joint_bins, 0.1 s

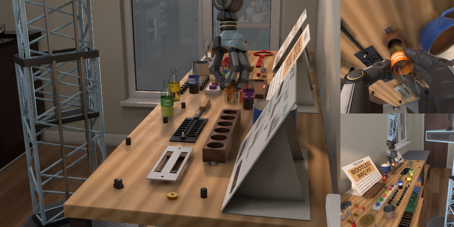R joints -52 64 -23 101 18 15 10, 653 318 138, 22 -17 -96, 95 27 17, 37, tips 0 -22 173, 30 23 177, 0 39 180, -30 9 173. Torso joints 862. Base. Camera 1930 -724 546, -81 51 -30, 54 84 -3

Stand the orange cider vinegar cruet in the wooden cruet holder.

128 128 128 128 128 128 128 38 128 128 128 128 128 128 128 128 128 128 128 128 128 128 128 128
